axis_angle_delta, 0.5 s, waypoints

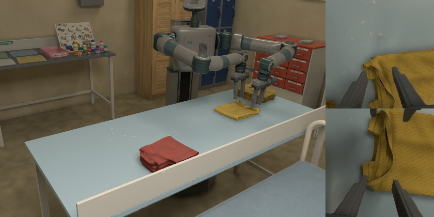R 393 213 71, 8 3 -100, 33 -94 0, 52. L 529 261 70, -10 -4 -99, 34 -94 0, 52. Base. Camera 2082 -823 779, -88 27 -39, 28 96 3

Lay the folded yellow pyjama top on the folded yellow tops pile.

right position: 3.8 -11.0 2.4; rotation: 0.91 0.40 0.08 4.2; gripper: 5.6
left position: -1.1 -2.0 0.4; rotation: 0.17 -0.98 -0.01 2.1
base: 0.0 0.0 0.0
